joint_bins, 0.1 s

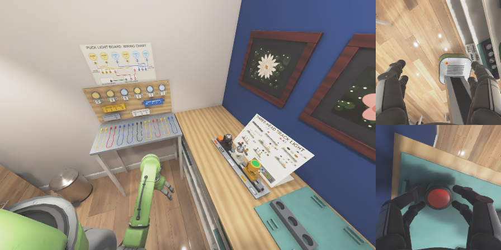R joints 74 41 17 31 146 108 -69, 239 -754 42, 1 0 -100, -76 65 0, 57, tips 19 -36 146, 18 37 147, -18 37 147, -18 -37 147. L joints 8 -26 48 94 67 -156 148, 391 242 78, 0 0 -100, 0 -100 0, 126, tips 18 74 147, 18 -74 147, -18 -74 147, -18 74 147. Torso joints 775. Base. Camera 116 15 795, 77 17 -62, 22 -98 0

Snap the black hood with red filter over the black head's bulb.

128 128 128 128 128 128 128 116 128 128 128 128 128 128 128 128 128 128 128 128 128 128 128 128 128 128 128 255 128 128 128 128 128 128 128 128 128 128 128 128 128 128 128 128
